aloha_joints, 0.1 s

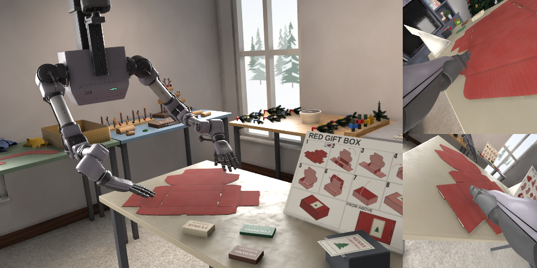R joints 21 -8 79 34 -88 -72, 523 -86 762, 2 10 -99, 23 97 10, 30, tips 55 104 74, 30 144 97, 5 153 102, -20 145 98, -44 123 85. L joints -13 37 103 45 -46 -12, 439 416 762, 9 -3 -99, -95 29 -10, 30, tips 56 -104 74, 30 -144 97, 5 -153 102, -20 -145 97, -44 -119 89. Torso joints 442. Base. Camera 1934 -520 1366, -85 48 -23, 51 86 -9
[-0.219, 0.645, 1.801, 0.779, -0.804, -0.215, 0.31, 0.056, -0.104, 0.074, 0.030, -0.144, 0.097, 0.005, -0.153, 0.102, -0.020, -0.145, 0.097, -0.044, -0.119, 0.089, 0.370, -0.138, 1.386, 0.589, -1.539, -1.253, 0.31, 0.055, 0.104, 0.074, 0.030, 0.144, 0.097, 0.005, 0.153, 0.102, -0.020, 0.145, 0.098, -0.044, 0.123, 0.085, 0.442, 0.000, 0.000, 0.000]

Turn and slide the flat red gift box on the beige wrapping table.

[-0.206, 0.603, 1.746, 0.774, -0.777, -0.276, 0.31, 0.056, -0.104, 0.074, 0.030, -0.143, 0.097, 0.005, -0.153, 0.102, -0.020, -0.144, 0.098, -0.044, -0.122, 0.085, 0.369, -0.133, 1.329, 0.596, -1.488, -1.290, 0.30, 0.056, 0.104, 0.074, 0.030, 0.143, 0.097, 0.005, 0.153, 0.102, -0.020, 0.145, 0.098, -0.044, 0.123, 0.085, 0.442, 0.000, 0.000, 0.000]
